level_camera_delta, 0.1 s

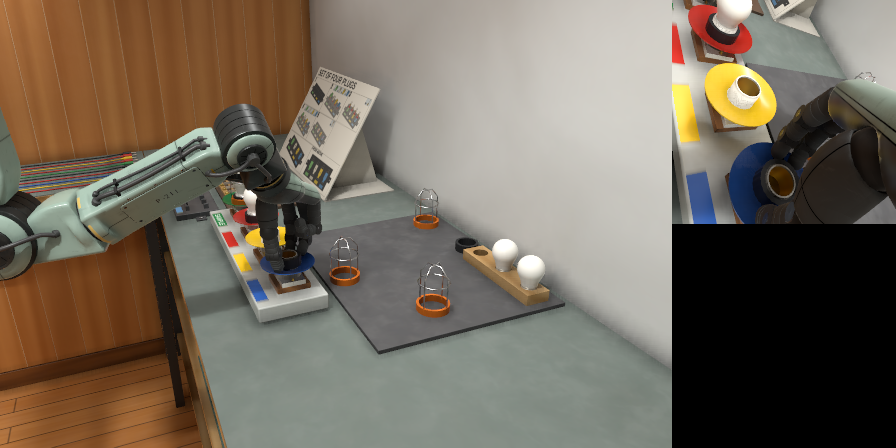R -93 421 867, 1 100 0, 39 -1 92, 47, tips 19 23 149, 31 89 150, 8 90 150, -13 49 80. Base. Camera 512, -1 39 92, 100 3 0

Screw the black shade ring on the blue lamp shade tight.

R501500499500464501491t500505500i500494500m500495500r500500500 B500500500
